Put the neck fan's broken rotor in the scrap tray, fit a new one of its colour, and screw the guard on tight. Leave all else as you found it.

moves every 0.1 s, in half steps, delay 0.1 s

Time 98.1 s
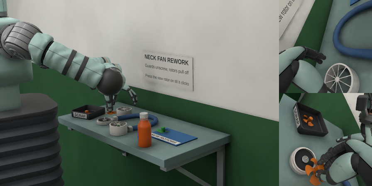C514 R461627701500600500491500600006t512530604i520548605m504548605e471577606 L478631733500600500401500512080t512510603i520411604m505411605e386581761

R481514513
R493510503
R497504498
R500500497
R500498497
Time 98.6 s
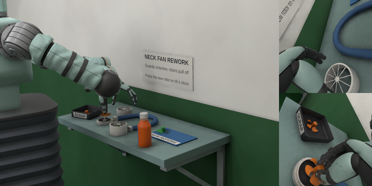C514 R458631703500600500490500600006t512530604i520548605m504548605e470580608 L478631733500600500401500512080t512510603i520411604m505411605e386581761

hold
hold
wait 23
Rt501513496i498491497m501493497
hold
hold
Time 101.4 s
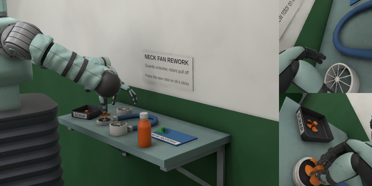C514 R458631703500600500491500600007t512529604i520548605m505549605e470580608 L478631733500600500401500512080t512510603i520411604m505411605e386581761

hold
hold
hold
hold
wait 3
R497500500
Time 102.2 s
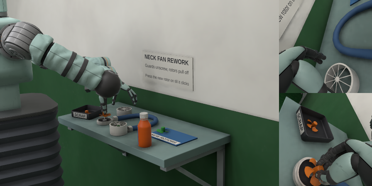C514 R458631703500600500491500600007t511528604i520547605m506549605e470580608 L478631733500600500401500512080t512510603i520411604m505411605e386581761

R496504502t503515495i498493497m499494497
R496508502
R497510500
R498510499
R498508499
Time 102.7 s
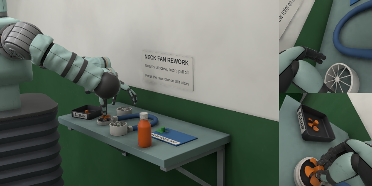C514 R457633704500600500491500600007t512529604i520548605m506549605e469581609 L478631733500600500401500512080t512510603i520411604m505411605e386581761

R498506499
R497504498
hold
hold
hold
